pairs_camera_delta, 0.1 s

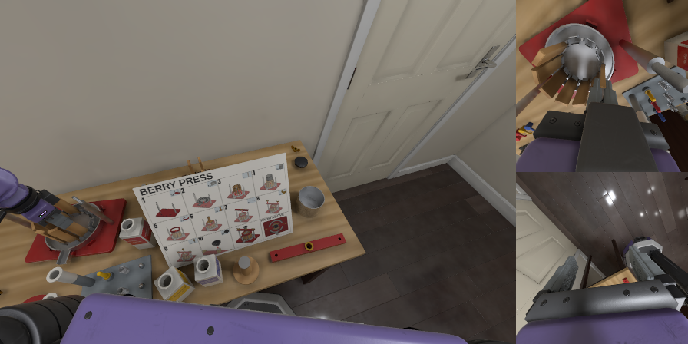R 706 3 450, 0 58 81, -15 80 -58, 94. L -581 150 619, 1 59 81, 89 37 -28, 8. Base. Head 6 54. Camera 721, 0 -58 -81

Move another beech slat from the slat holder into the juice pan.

R: position x=+0 y=+0 z=+0 | L: position x=+0 y=+4 z=+6 rotation rx=+0.0 ry=+0.0 rz=+0.1 grip=-8 | base forward=+0 left=+0 turn_left=+0.0
